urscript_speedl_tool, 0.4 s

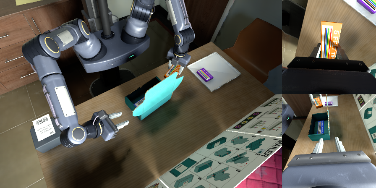R -65 680 302, 65 54 53, 63 0 -78, 40. L 205 730 623, 1 100 0, 82 0 -58, 53. Base. Camera 847, 2 85 53, 100 -2 0

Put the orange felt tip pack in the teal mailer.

speedl(in_tool([-0.001, 0.000, -0.001, 0.00, 0.00, 0.00]), a=5) # right
rq_move(162) # right
speedl(in_tool([-0.260, -0.058, 0.007, 0.01, -0.01, 0.38]), a=5) # left
rq_move(150) # left
set_base([0.000, 0.000, 0.000])
